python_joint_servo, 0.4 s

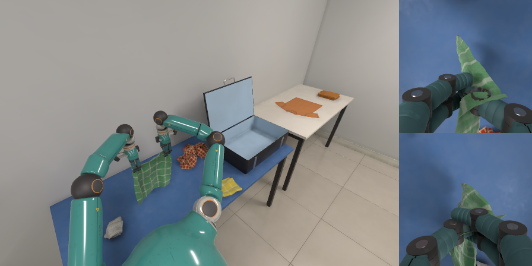R joints 149 81 -95 89 -63 105 39, 504 -296 304, 0 -1 -100, -100 0 0, 0, tips 0 8 141, 12 -6 142, -12 2 147. L joints 167 16 -127 50 -21 89 48, 503 -109 303, 1 -1 -100, 100 -1 1, 0, tips 0 1 144, 12 0 147, -12 -3 147. Torso joints 366. Base. Camera -267 97 1011, 64 -53 -56, -65 -76 -1
right.servo_j([2.600, 1.420, -1.651, 1.549, -1.106, 1.839, 0.687])
right.gripper.move(0.000)
right.move_thumb(0.000, 0.008, 0.141)
right.move_index(0.012, -0.006, 0.142)
right.move_middle(-0.012, 0.002, 0.147)
left.servo_j([2.920, 0.277, -2.216, 0.879, -0.359, 1.546, 0.842])
left.gripper.move(0.000)
left.move_thumb(0.000, 0.001, 0.144)
left.move_index(0.012, 0.000, 0.147)
left.move_middle(-0.012, -0.003, 0.147)
torso.move(0.366)
base.move(0.000, 0.000, 0.000)

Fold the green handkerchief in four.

right.servo_j([2.621, 1.492, -1.644, 1.681, -1.086, 1.835, 0.751])
right.move_thumb(0.000, 0.027, 0.125)
right.move_index(0.012, -0.021, 0.132)
right.move_middle(-0.012, -0.025, 0.130)
left.servo_j([2.956, 0.356, -2.117, 1.070, -0.436, 1.477, 0.951])
left.move_thumb(0.000, -0.028, 0.122)
left.move_index(0.012, 0.026, 0.129)
left.move_middle(-0.012, 0.023, 0.131)
